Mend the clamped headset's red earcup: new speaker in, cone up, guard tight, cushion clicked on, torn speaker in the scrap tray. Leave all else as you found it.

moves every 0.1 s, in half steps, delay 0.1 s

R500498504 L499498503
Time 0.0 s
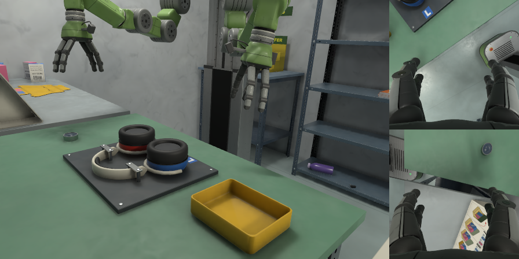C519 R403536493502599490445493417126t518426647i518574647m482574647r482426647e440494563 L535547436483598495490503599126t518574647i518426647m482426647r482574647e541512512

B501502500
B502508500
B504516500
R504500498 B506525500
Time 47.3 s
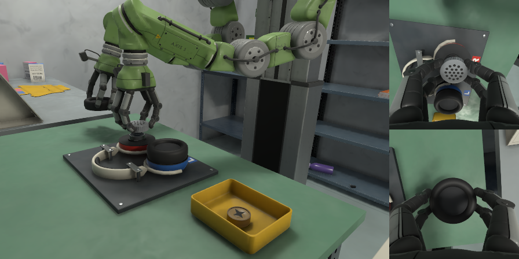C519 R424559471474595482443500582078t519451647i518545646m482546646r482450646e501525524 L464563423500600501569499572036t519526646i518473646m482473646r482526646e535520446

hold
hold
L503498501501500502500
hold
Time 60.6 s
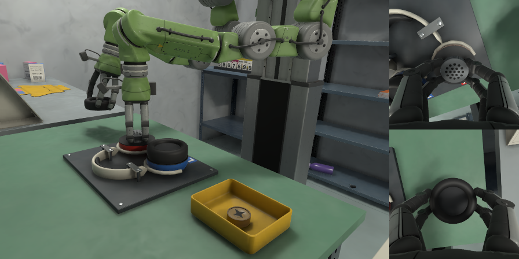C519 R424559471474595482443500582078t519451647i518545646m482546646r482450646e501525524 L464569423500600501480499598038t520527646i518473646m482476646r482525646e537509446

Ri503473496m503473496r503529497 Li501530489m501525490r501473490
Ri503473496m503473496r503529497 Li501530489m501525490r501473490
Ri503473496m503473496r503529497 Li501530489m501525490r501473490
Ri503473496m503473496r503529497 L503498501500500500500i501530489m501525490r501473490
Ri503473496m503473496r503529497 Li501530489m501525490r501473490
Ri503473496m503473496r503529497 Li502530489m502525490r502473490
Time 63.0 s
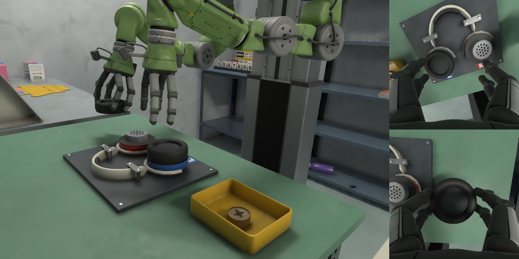C519 R440556452478595478427499569077t519451647i518545646m482546646r482450646e503524519 L480549405491599494465503594109t518563647i518438647m482438647r482562647e552506444

R573488415497472499500i503467494m503467494r503535495 L579490419492472511500
R573488415497474499500i503467494m503467494r503535495 L581490420492472511500
R567498422498476501500i503467494m503467494r503535495 L581490422492472511500
R557518433500478500500i503467494m503467494r503535495 L577490424492474511500
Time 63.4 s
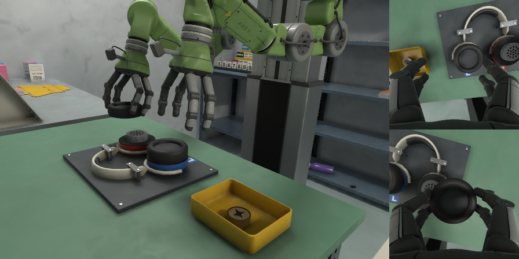C519 R457554432483595473415499552077t519451647i518545646m482546646r482450646e504522510 L498547386484598485445504583110t518563647i518437647m482438647r482562646e564511444

R542536454499484498500i503467494m503467494r503535495 L568490433493476508500
R522542476497492499500i503467494m503467494r503535495 L556492445494480507500
R506534495497496499500i503467494m503468494r503535495 L538494464495486504500
R502518504i503467494m503468494r503535495 L517496485
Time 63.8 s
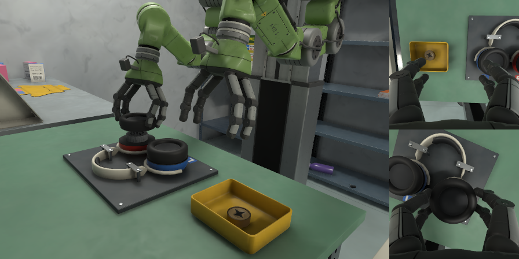C519 R464561423486595472410499544077t519451647i518545646m482546646r482450646e505524508 L511545373480596478432503574110t518563647i518437647m482438647r482562646e568512443

Ri503467494m503467494r503535495
Ri503467494m503467494r503535495
Ri503467494m503467494r503535495
Ri503467494m503468494r503535495 L501498502
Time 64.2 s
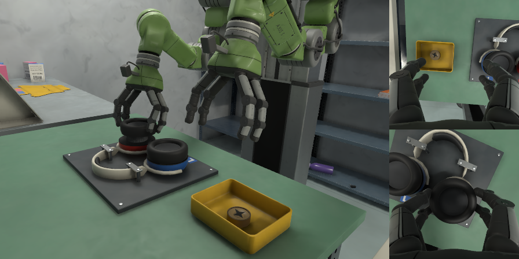C519 R464562424487595472410500543077t519451647i518545646m482546646r482450646e505525508 L512545372481595477431503573110t518563647i518437647m482438647r482562646e568512443

Ri503467494m503468494r503535495
R496500502i503467494m503467494r503535495
R492504502i503467494m503467494r503535495
R492506502i503467494m503467494r503535495
R496510502i503467494m503468494r503535495
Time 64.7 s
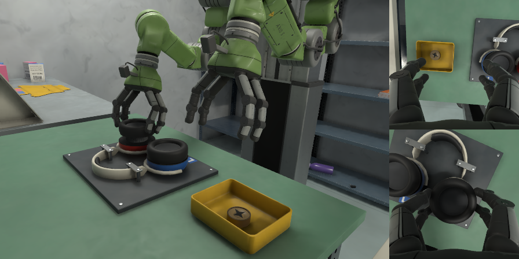C519 R463563423487595472410500543077t519451647i518545646m482546646r482450646e504525508 L512545372481595477431503573110t518563647i518437647m482438647r482562646e568512443

R501510502i503467494m503468494r503535495
R501510502i503467494m503467494r503535495
R502510504i503467494m503467494r503535495
R502510504i503467494m503467494r503535495
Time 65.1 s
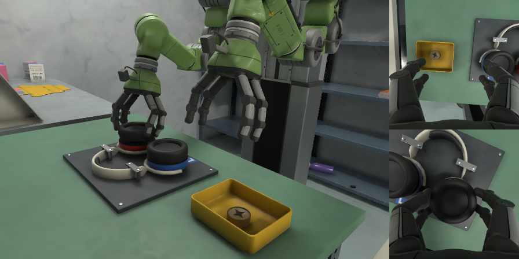C519 R463565423487595472410500543077t519451647i518545646m482546646r482450646e504526508 L512545372481595477431503573110t518563647i518437647m482438647r482562646e568512443

R501508502i503467494m503468494r503535495
Ri503467494m503468494r503535495
Ri503467494m503468494r503535495
Ri503467494m503467494r503534495
Ri503467494m503467494r503534495
Ri503467494m503467494r503534495
Ri503467494m503468494r503534495
R499500503i503467494m503468494r503534495
Ri503467494m503468494r503534495
Ri503467494m503468494r503534495
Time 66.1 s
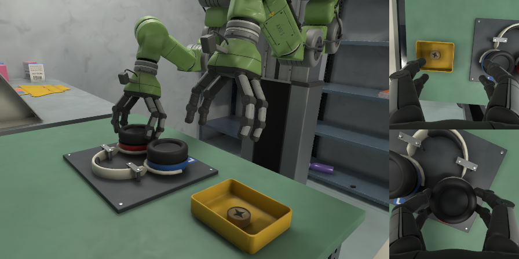C519 R463567423487595472410500543077t519451647i518545646m482546646r482450646e504526508 L512545372481595477431503573110t518563647i518437647m482438647r482562646e568512443

Ri503467494m503468494r503534495
Ri503467494m503468494r503534495
R499502503t499525497i503462492m503462492r503540493e499512498 Le496512497
R499510503t499526497i503461491m503461491r503541492
R499518503i503461491m503461491r503541492
R499528503i503461491m503461491r503541493
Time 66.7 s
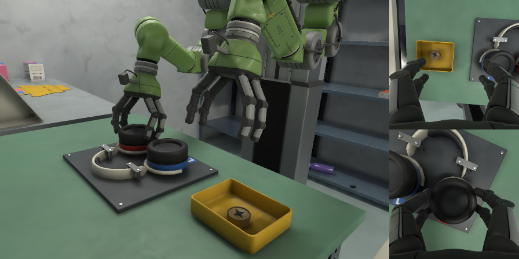C519 R463567423486595471410500543077t519451647i518545646m482546646r482451646e504528508 L512544372480595477431503573110t518563647i518437647m482438647r482562646e568514442

R500538504i503461491m503461491r503541493
R499546503
R499550503
hold
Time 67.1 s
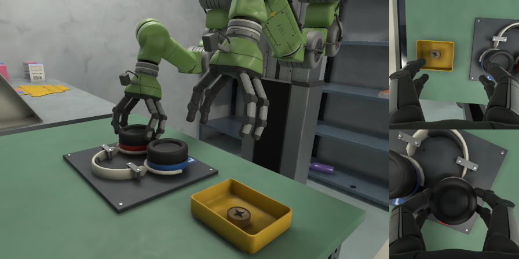C519 R463568423486594470410500543077t519451647i518545646m482546645r482451645e504528508 L513544372480595477431503573110t518563647i518437647m482438647r482562646e568514442

R499542503
R499526503
R499512503
R499504503
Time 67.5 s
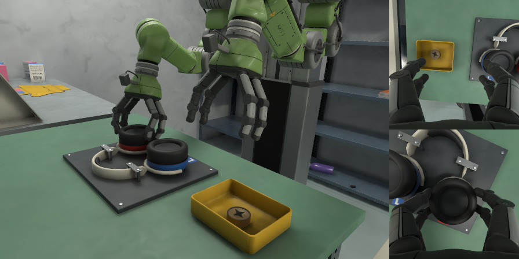C519 R463568423486595471410500543077t518451647i518545646m482546645r482451645e504528508 L512545372480595477431503573110t518563647i518437647m482438647r482562646e568514442

R499498503
hold
hold
R502498504500500500500
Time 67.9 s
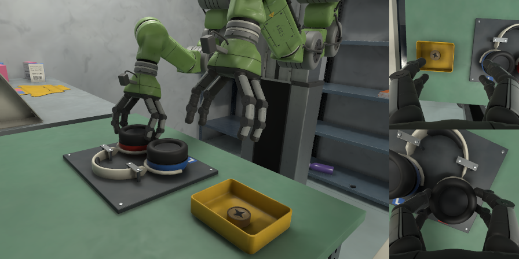C519 R463567423487595472410500543077t518451647i518544646m482546645r482451646e504528508 L512545371481595477431503573110t518563647i518437647m482438647r482562646e568514442

hold
hold
hold
hold
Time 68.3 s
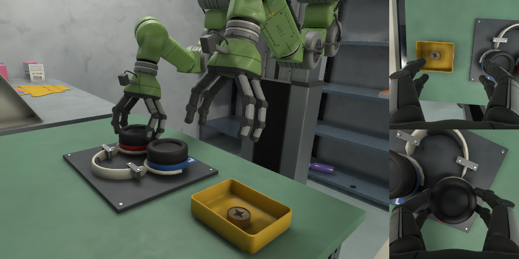C519 R463567423487595473410500543077t519451647i518544646m482546646r482451646e504527508 L512545371481595477431503573110t518563647i518437647m482438647r482562646e568514442

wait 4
R500498504498498501500t500515499i500478497m500478498r500523499
R499498503498496501500t500501500i500498500m500498500r500502500
R499500503498496501500t500499500i500501500m500501500r500499500
Rt500499500i500501500m500501500r500499500
R499498503t500499500i500501500m500502500r500499500
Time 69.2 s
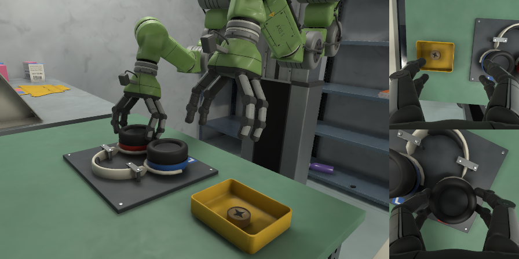C519 R463567423487595472409499542081t519449647i518546646m482547646r482448646e504528508 L512545372481595477431503573110t518563647i518437647m482438647r482562646e568514442

R500492504t500498500i500502500m500503500r500499500
R503468512t499493500i500510500m500509500r500494501
R508442521t499487500i500515501m500513501r500487501
R502422537t499484499i500518500m500517500r500484500
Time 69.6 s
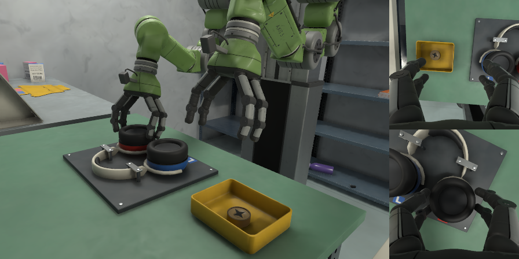C519 R463565424487595472409500541088t519446647i518549646m482551646r482446646e504527508 L512545371481595477431503573110t518563647i518437647m482438647r482562646e568514442

R491418551t500490500i500513500m500512500r500490500
R469430565t500496500m500507500r500497500
R454448575
R444462577t500501500
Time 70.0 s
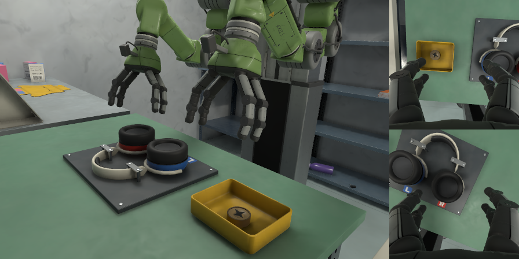C519 R459549435486595471409500541121t518431647i518568647m482568646r482431646e504521514 L512545372481595477431503573110t518563647i518437647m482438647r482562646e568514442

R446468574
R455474563e488492517
R465480547e489496510
R481488526e493498503
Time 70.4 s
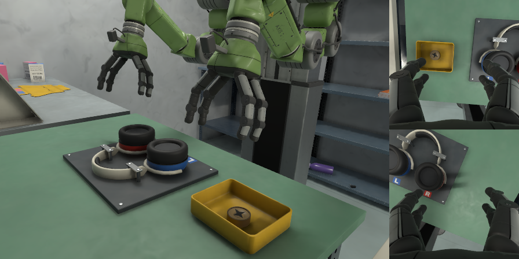C519 R449543449487595471409500541120t518432646i518568647m482568646r482432646e502520518 L512545372481595477431503573110t518563647i518437647m482438647r482562646e568514442

R494494510e496496502
Re498500501
hold
hold
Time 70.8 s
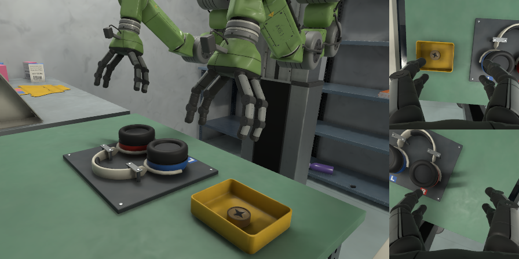C519 R447542451487595471409500541120t518432646i518568647m482568646r482432646e502519518 L512545372481595477431503573110t518563647i518437647m482438647r482562646e568514442

hold
hold
hold
hold
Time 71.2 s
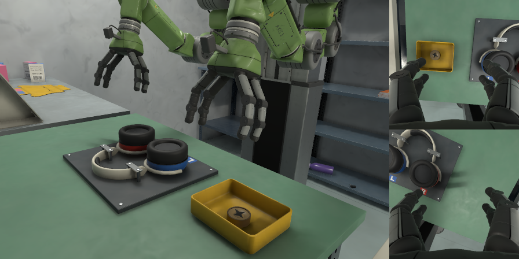C519 R447542451487595472409500541120t518432646i518568647m482568646r482432646e502519518 L512545372481595477431503573110t518563647i518437647m482438647r482562646e568514442

hold
hold
hold
hold
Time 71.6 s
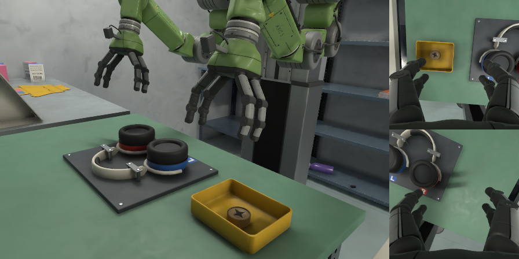C519 R447542451487595472409500541120t518432646i518568647m482568646r482432646e502519518 L512545372481595477431503573110t518563647i518437647m482438647r482562646e568514442

done
